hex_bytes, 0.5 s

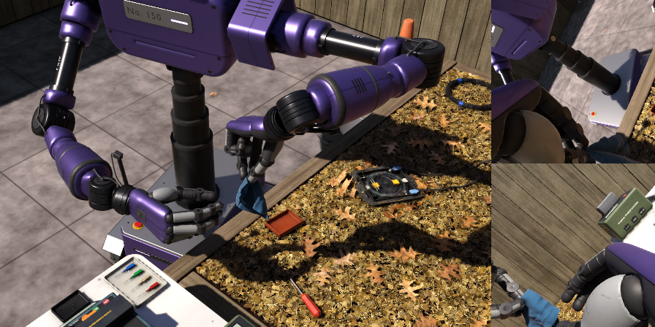R -102 1210 1293, 95 6 30, 30 0 -96, 34, tips 26 52 218, 42 112 220, 11 112 220, -17 70 116, -37 68 104. L 10 1121 1324, -26 96 -11, 40 0 -92, 0, tips 27 -68 217, 42 -89 219, 11 -88 218, -18 -75 98, -39 -73 89. Camera 2066, 0 63 77, 100 0 0

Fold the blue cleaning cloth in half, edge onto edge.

85F7496FA7488BF809CC18008008008008008008008008008008008008008008007928887316DB8C23DFFFF800800800800800800800800800800800800800800800
